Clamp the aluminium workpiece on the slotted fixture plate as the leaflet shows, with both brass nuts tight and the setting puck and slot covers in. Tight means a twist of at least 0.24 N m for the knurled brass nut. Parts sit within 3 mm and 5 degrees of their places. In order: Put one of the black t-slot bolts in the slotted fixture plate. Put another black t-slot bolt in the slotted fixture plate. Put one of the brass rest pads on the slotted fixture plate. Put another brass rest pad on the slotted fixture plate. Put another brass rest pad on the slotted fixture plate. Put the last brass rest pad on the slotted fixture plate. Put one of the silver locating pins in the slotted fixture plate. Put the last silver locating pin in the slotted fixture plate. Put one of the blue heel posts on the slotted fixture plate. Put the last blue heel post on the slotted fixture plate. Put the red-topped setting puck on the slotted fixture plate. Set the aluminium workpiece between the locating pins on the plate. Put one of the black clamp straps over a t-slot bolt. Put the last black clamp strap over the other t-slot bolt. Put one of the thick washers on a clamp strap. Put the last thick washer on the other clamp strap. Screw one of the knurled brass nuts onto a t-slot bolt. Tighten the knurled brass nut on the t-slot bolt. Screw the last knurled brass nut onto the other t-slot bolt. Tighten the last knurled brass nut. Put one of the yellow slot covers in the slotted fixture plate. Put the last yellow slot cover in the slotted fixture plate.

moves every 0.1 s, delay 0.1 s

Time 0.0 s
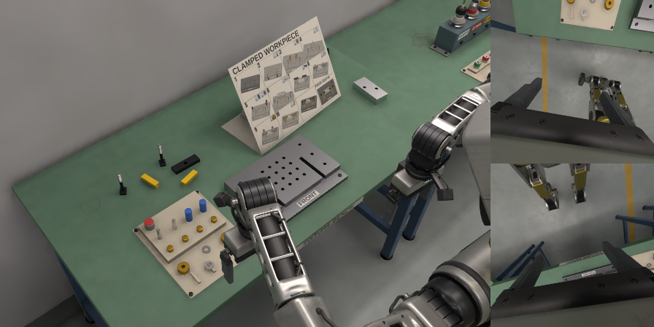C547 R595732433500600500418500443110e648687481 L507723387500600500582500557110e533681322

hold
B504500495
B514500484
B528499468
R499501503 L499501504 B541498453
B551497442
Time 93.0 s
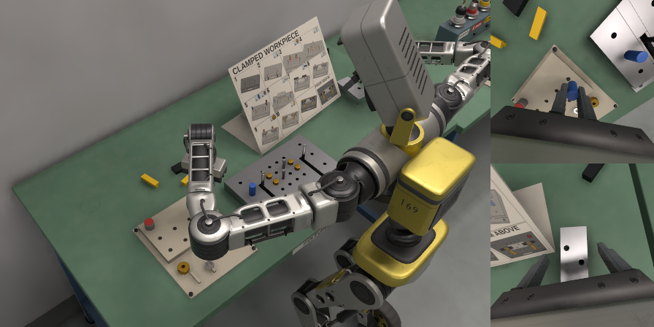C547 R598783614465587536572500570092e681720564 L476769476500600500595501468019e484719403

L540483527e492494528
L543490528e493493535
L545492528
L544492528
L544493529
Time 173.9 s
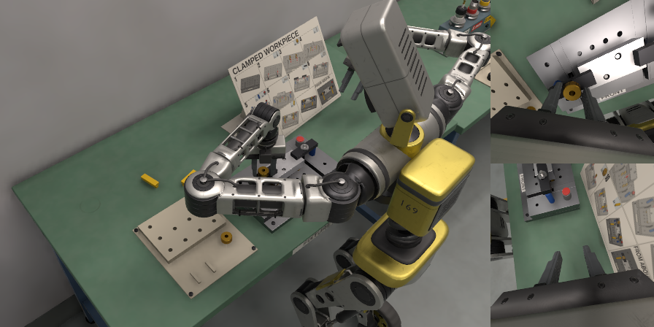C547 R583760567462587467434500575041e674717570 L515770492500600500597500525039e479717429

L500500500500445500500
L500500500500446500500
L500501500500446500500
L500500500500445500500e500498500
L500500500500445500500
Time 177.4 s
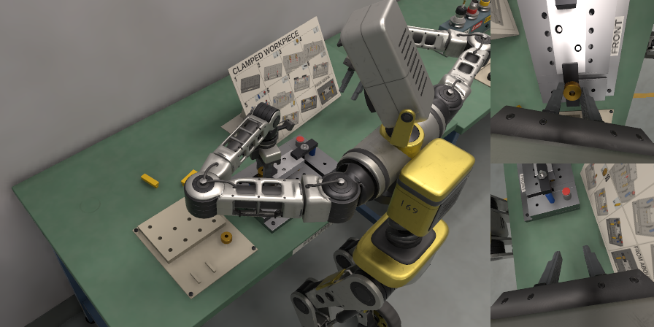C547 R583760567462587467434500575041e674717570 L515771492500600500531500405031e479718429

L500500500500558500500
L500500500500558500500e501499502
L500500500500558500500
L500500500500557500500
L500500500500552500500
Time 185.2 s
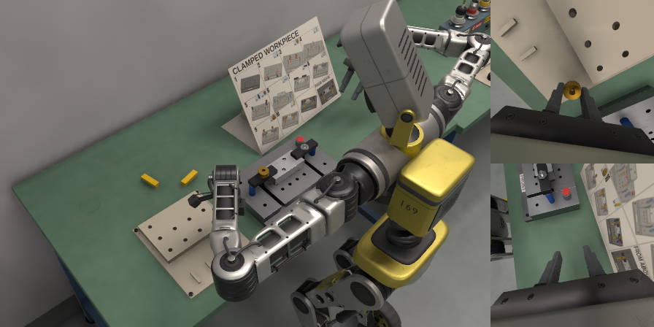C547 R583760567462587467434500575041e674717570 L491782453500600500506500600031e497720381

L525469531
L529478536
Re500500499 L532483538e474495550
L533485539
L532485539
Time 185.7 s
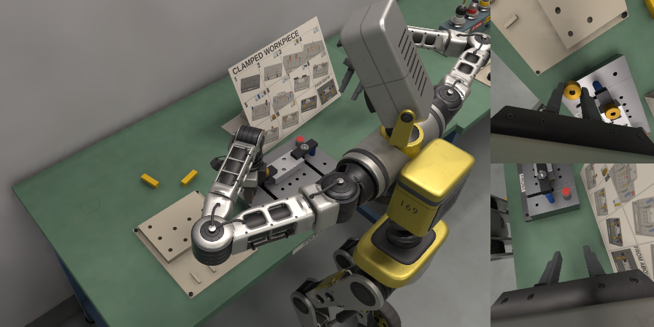C547 R583760567462587467434500575041e674717570 L506767471500600500507500600031e485719400

L532486539
L532485539
L533485539
L533486539e505485558
L532486539
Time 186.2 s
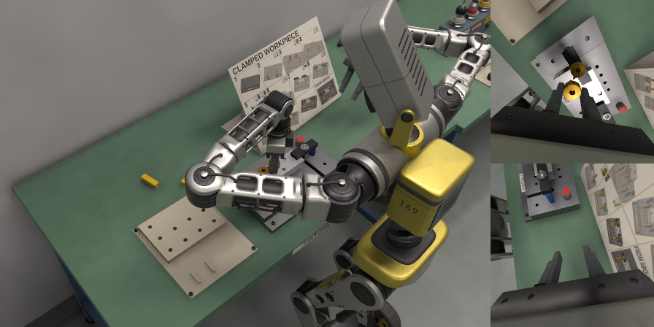C547 R583760567462587467434500575041e674717570 L524759493500600499506501600031e479715434

L532486539
L532487539
L532492538
L529509534
L523525528
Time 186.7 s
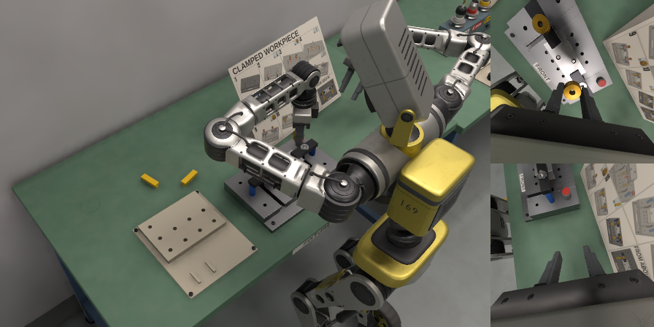C547 R583760567462587467434500575041e674717570 L542754514500600499506501600031e488708463

L513530517
L505527507
L500517501
L499507499
hold
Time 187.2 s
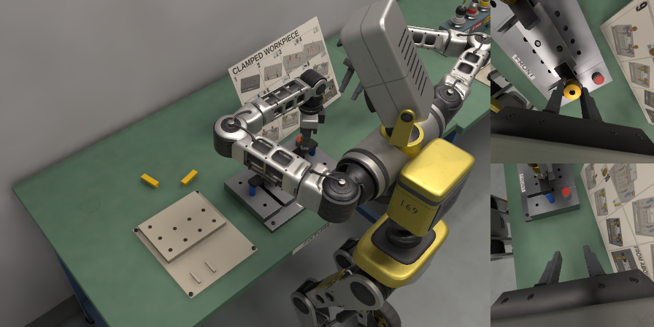C547 R583760567462587467434500575041e674717570 L547766521500600500506500600031e493714473

L500501500
hold
hold
L500499500
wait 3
L500501500
L500503500
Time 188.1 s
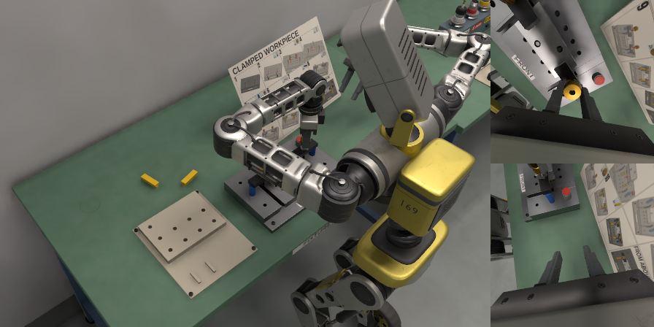C547 R583760567462587467434500575041e674717570 L547766520500600500507500600031e493715472

L500504499
L500504499
L500504500
L500504500
hold
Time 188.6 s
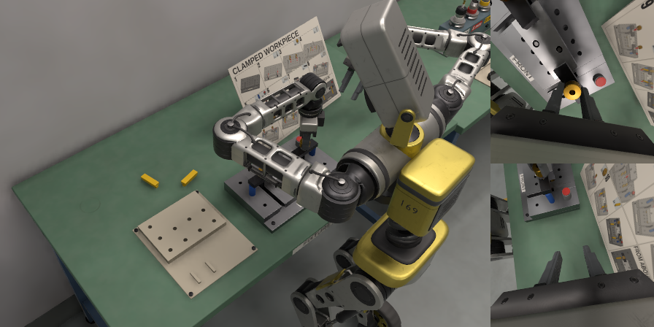C547 R583760567462587467434500575041e674717570 L547769520500600500506500600031e493716472

hold
L500501500500517500500
L500501500500534500500
L500501500500545500500e500499500
L500501500500552500500
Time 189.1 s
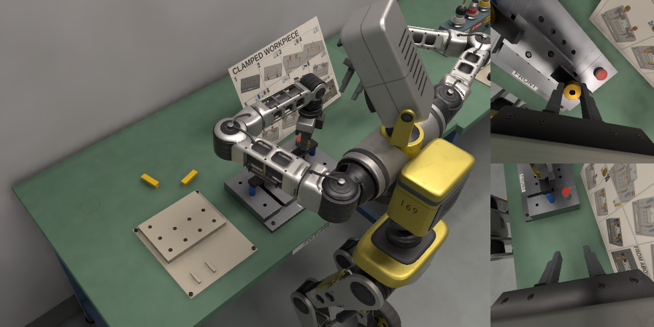C547 R583760567462587467434500575041e674717570 L547769520500600500539500592031e493716472

L500501501500555500500
L500501501500555500500
L500501501501555500500
L500501500501555500500
L500501500500555500500e499500499
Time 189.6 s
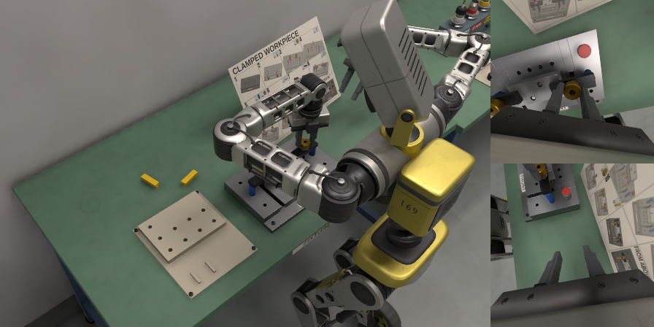C547 R583760567462587467434500575041e674717570 L547769520500600500599500513031e493717473

L500501501500556500500
L500501501500556500500
L500501500500555500500
L500501500500555500500
L500501500500555500500
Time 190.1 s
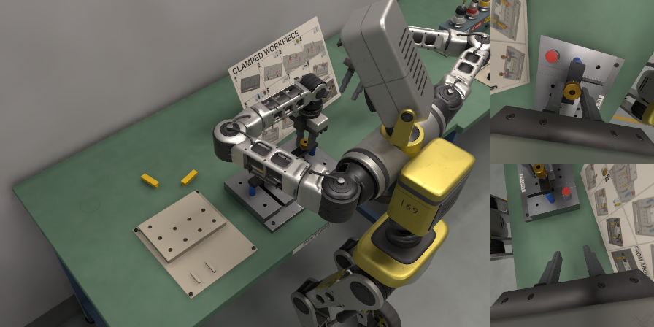C547 R583760567462587467434500575041e674717570 L547769520500600500560500420031e493718473

L500501500500555500500e500500500
L500501500500555500500
L500501500500555500500
L500501500500555500500
L500501500500555500500
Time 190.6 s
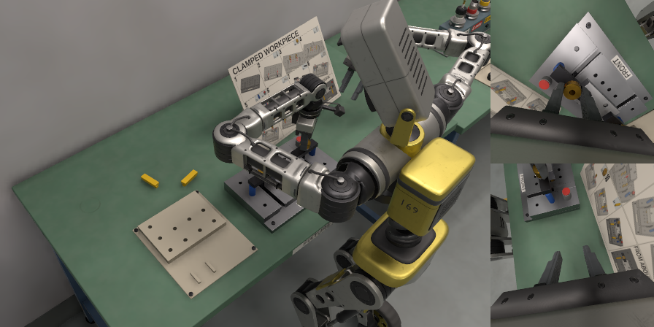C547 R583760567462587467434500575041e674717570 L547769520500600500460500408031e493719472

L500501500500556500500e500499501
L500501500500556500500
L500501500500555500500
L500501500500555500500
L500501500500554500500
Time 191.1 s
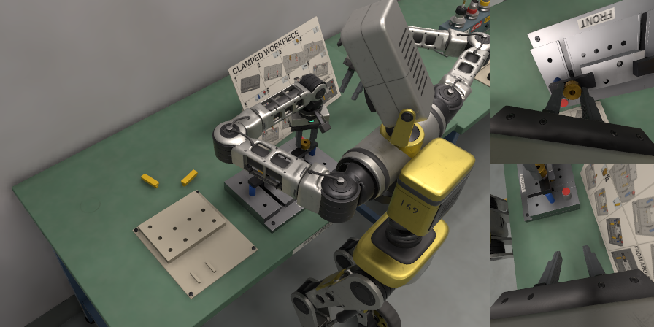C547 R583760567462587467434500575041e674717570 L547769520500600500401500490031e493719472

L500501500500548500500
L500501500500539500510
L499501500500523500508
L500501500500508500500
L500500500
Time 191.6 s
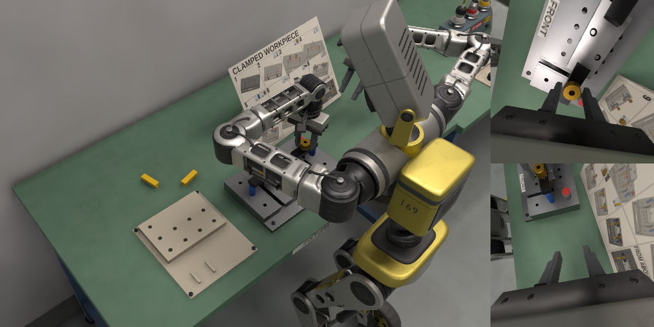C547 R583760567462587467434500575041e674717570 L546769520500600500416500555039e493720473

L500500500500497500500
L500500500500483500500e499496500
L500500500500468500500
L500499500500456500500
L500499500500449500500
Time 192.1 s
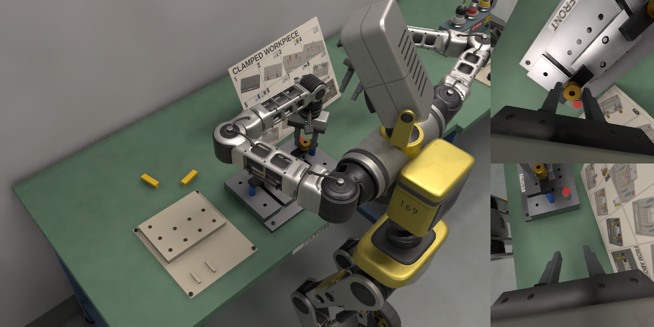C547 R583760567462587467434500575041e674717570 L547770520500600500403500524039e493720473

L500500500500446500500
L500500500500446500500e500498501
L500500500500446500500
L500500500500445500500
L500501500500445500500
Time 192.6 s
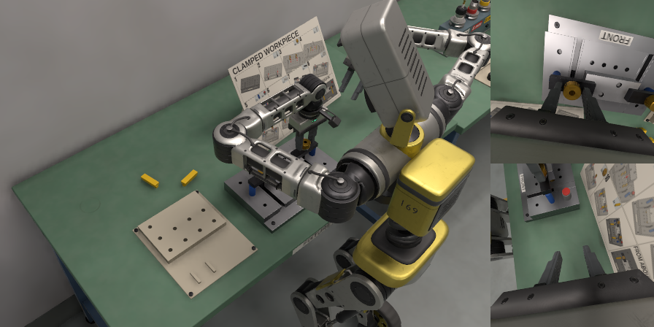C547 R583760567462587467434500575041e674717570 L547769520500600500429500430039e493719472

L500500500500445500500e501496500
L500500500500446500500
L500500500500446500500
L500500500499445500500
L500500500499445500500
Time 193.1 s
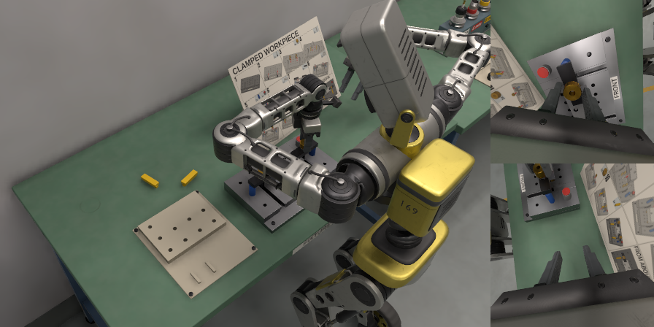C547 R583760567462587467434500575041e674717570 L547769520500600500525500403039e493719472

L500500500500446500500e500498500
L500500500500446500500
L500500500500445500500
L500501500500445500500e500498500
L500500500500446500500
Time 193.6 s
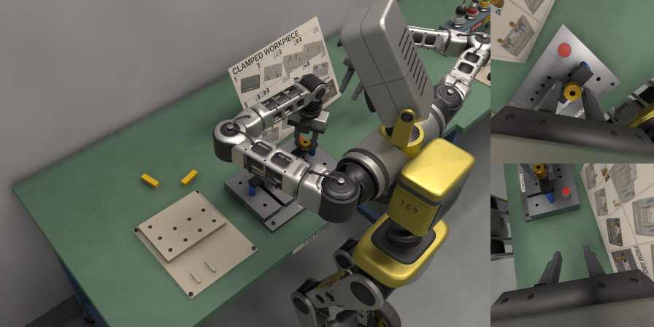C547 R583760567462587467434500575041e674717570 L547769520500600500596500473039e493718473

L500500500500446500500
L500500500500445500500e499498499
L500500500500445500500
L500500500500446500500
L500500500500446500500e500497499
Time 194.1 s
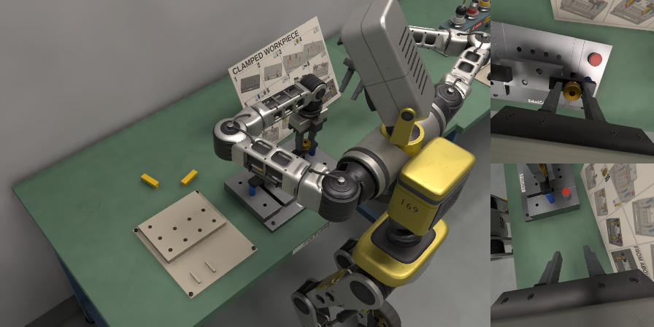C547 R583760567462587467434500575041e674716570 L547770520500600500572500570039e493717473

Re500504500 L500500500500446500500
L500499500500447500500
L500499500500452500500
L500501500500461500500
L500500500500477500500
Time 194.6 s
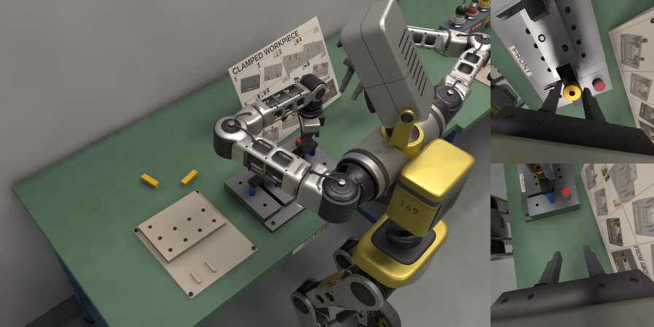C547 R583760567462587467434500575041e674717570 L547770520500600500484500599039e493715472

hold
hold
hold
L500500500500500500486
hold
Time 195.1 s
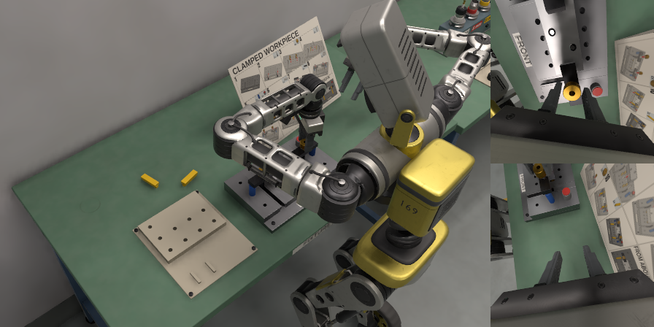C547 R583760567462587467434500575041e674717570 L547769520500600500471500596035e493715472

hold
hold
L500500500500509500500
L500500500500525500500
L500500500500539500500
L500500500500548500500
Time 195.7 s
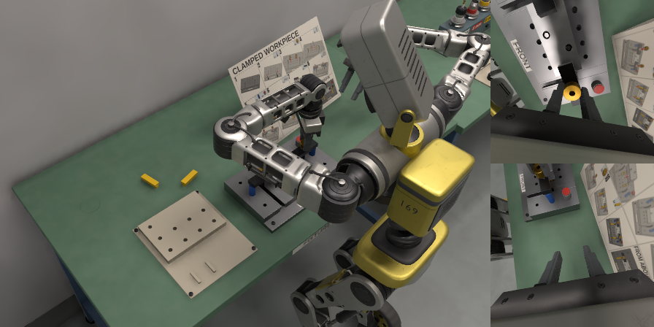C547 R583760567462587467434500575041e674717570 L547769520500600500488500599030e493716472

L500500500500553500500
L500500500500554500500
L500500500500554500500e499499499
L500500500500555500500
L500500500500555500500
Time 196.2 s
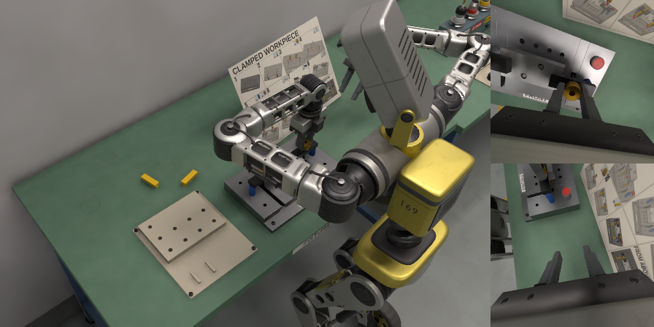C547 R583760567462587467434500575041e674717570 L547770520500600500576500565030e493717472

L500500500500555500500
L500500500500554500500
L500500500500554500500
L500500500500555500500e500500500
L500500500500555500500
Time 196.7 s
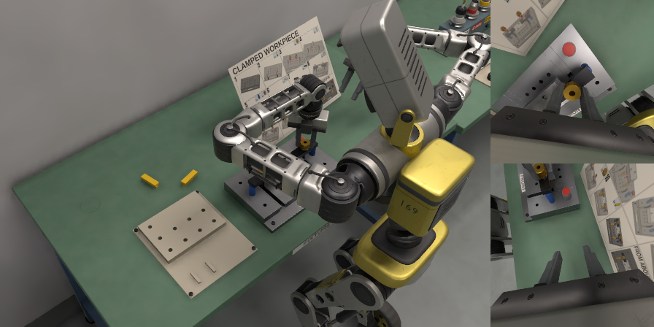C547 R583760567462587467434500575041e674717570 L547770520500600500594500467030e493719472

L500500500500555500500
L500500500500554501500
L500500500500554501500
L499500500500555500500e500498499
L499500500500555500500
